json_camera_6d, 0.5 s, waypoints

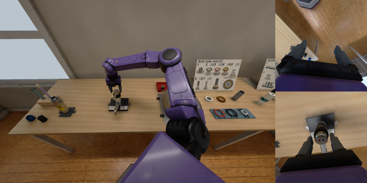R -163 -7 693, 0 70 71, 100 -1 2, 58. L -545 212 163, 0 70 71, -69 52 -51, 94. Base. Head -46 45. Camera 665, 0 -70 -71
{"right": {"position": [-0.163, -0.007, 0.693], "rotation": [-0.021, -0.711, 0.703, 1.000, -0.014, 0.015], "gripper": 0.058}, "left": {"position": [-0.545, 0.212, 0.163], "rotation": [0.725, 0.491, -0.482, -0.688, 0.517, -0.509], "gripper": 0.094}, "base": [0.000, 0.000, 0.000], "head": [-0.811, 0.793]}

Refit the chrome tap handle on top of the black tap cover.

{"right": {"position": [-0.138, -0.056, 0.600], "rotation": [-0.021, -0.711, 0.703, 1.000, -0.014, 0.016], "gripper": 0.058}, "left": {"position": [-0.545, 0.212, 0.163], "rotation": [0.726, 0.492, -0.481, -0.688, 0.517, -0.509], "gripper": 0.094}, "base": [0.000, 0.000, 0.000], "head": [-0.811, 0.793]}
